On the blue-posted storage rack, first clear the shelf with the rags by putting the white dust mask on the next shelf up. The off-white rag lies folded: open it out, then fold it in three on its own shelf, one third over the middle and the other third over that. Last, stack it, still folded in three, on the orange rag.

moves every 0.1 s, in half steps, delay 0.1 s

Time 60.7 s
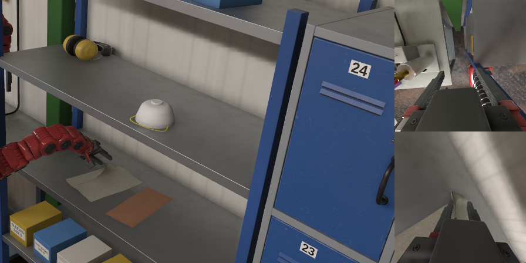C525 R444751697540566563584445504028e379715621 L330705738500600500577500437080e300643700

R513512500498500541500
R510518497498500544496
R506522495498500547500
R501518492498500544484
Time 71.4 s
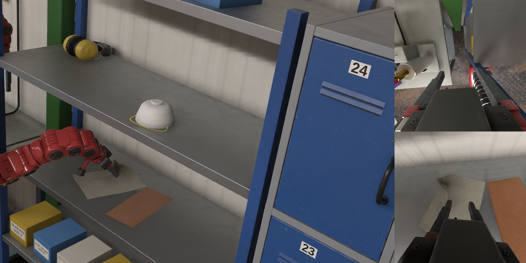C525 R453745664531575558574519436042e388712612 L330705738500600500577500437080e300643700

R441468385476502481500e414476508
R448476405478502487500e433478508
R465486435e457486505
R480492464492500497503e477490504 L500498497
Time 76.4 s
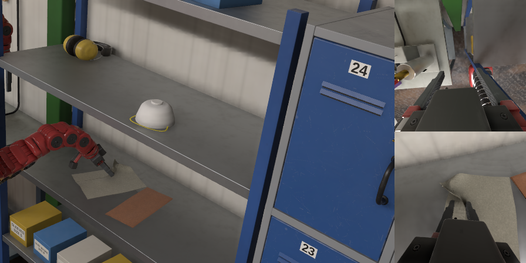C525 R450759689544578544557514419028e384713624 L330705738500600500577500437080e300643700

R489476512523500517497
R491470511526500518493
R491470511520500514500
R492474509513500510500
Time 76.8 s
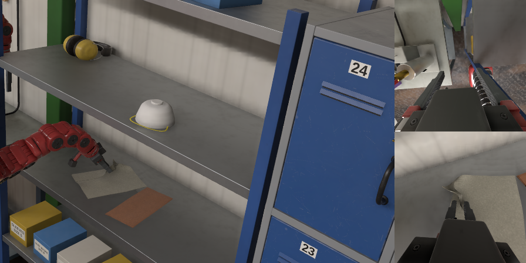C525 R448756692539576552556525421018e385713622 L331705738500600500577500437080e300643700

R488480513505500503500
R488488513497500497500
R488502513485500489500
R491512511473500481497
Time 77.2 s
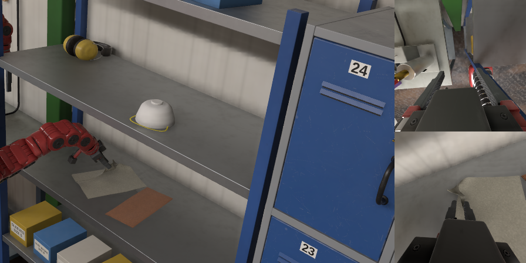C525 R447753694537575555555531422018e385711622 L331705738500600500577500437080e300643700

R492516507466500476500
R498512501465500475500
R502508493470500478485
R507500486477500483500
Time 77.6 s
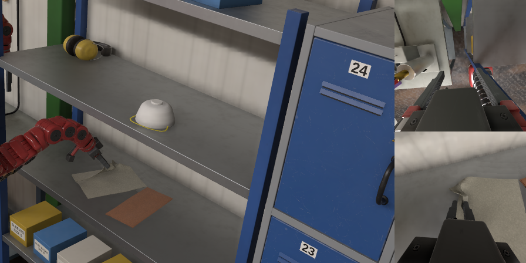C525 R445756695544578544557513419015e383711627 L331705738500600500577500437080e300643700

R508496485485500489500
hold
hold
hold
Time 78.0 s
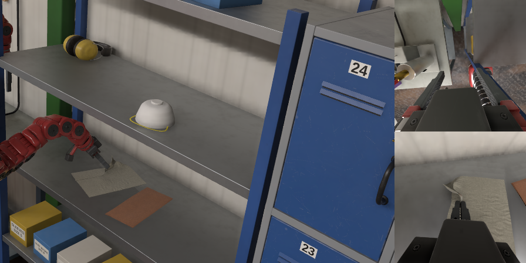C525 R446756694550579536558501419002e382710629 L330705738500600500577500437080e300643700

hold
R500498497
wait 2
R503492495
R503486492497500500500
R503476495492500494500
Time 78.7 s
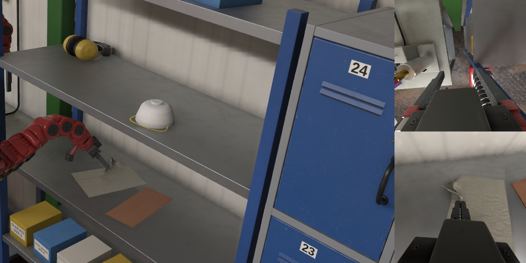C525 R446756694550579536558500419002e382710629 L330705738500600500577500437080e300643700

R499468498487500490500
R494464508480500486500
R486466515474500482500
R478472524470500481500
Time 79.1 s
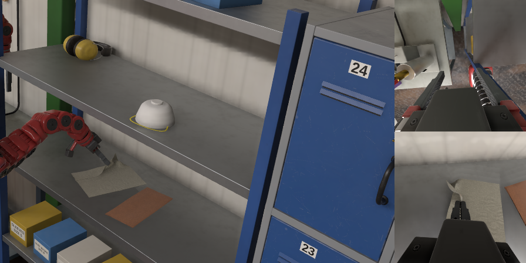C525 R446752694554578531558492419002e382708632 L331705738500600500577500437080e300643700

R473478533469500479500e500446555
R470488539469500476500
R464496541469498476500
R459508535469492476500
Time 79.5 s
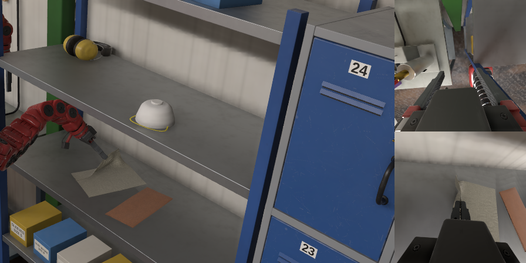C525 R442749699562576518556473422002e381701639 L330705738500600500577500437080e300643700

R457514529472486479500
R453516525477478483500
R452518518484476487500
R464512510491480492500
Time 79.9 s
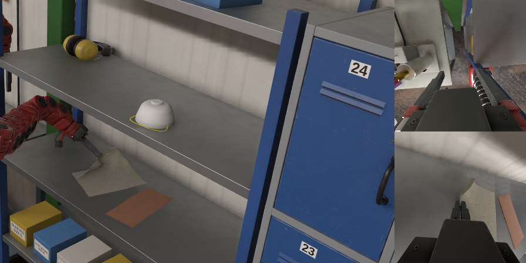C525 R436751705569571513557456431002e377695647 L330705739500600500577500437080e300643700

hold
hold
hold
hold
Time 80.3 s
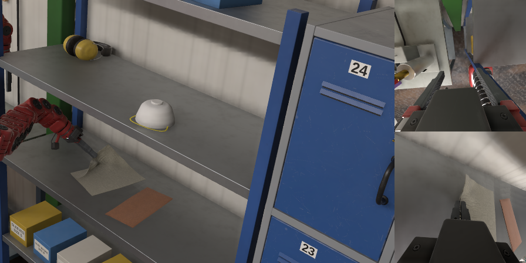C525 R432753706570570515561453436002e374696647 L330705738500600500577500437080e300643700

hold
hold
hold
R500498494
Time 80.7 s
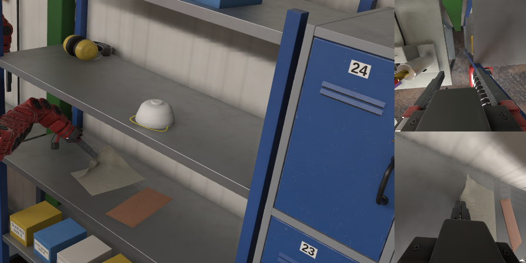C525 R432753706570570516561453436002e374696647 L330705738500600500577500437080e300643700

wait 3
R502496496
hold
hold
R505488496511506509500
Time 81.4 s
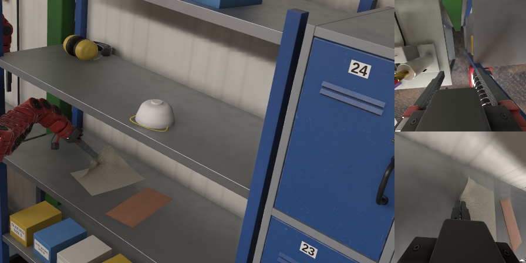C525 R432753706570570516561453436002e374697647 L330705738500600500577500437080e300643700

R510480497523512520500
R520474496533514529500
R529474491540510534500
R536478487544506536500
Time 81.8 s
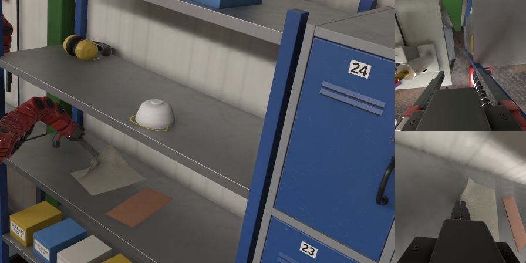C525 R434751706566573518561463430002e376697645 L330705739500600500577500437080e300643700

R545480485544504536500
R548490482544502536500
R551496483543504537500
R551508480544504539500
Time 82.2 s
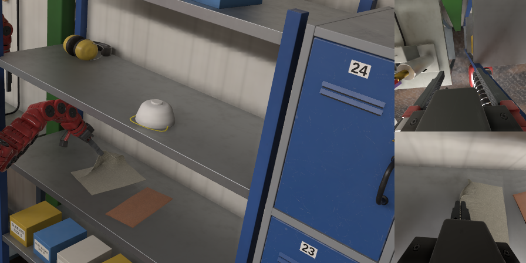C525 R439748705552579533563490423002e382700637 L330705738500600500577500437080e300643700

R548514482542504540500
R547520481542504540500
R538528480541504541500
R531532484539504543500
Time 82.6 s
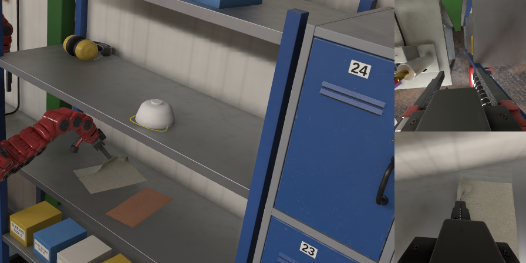C525 R446750702537579549561519423002e392704628 L331705738500600500577500437080e300643700

R522530489538504541500
R515522493527504532500
R508512493
hold
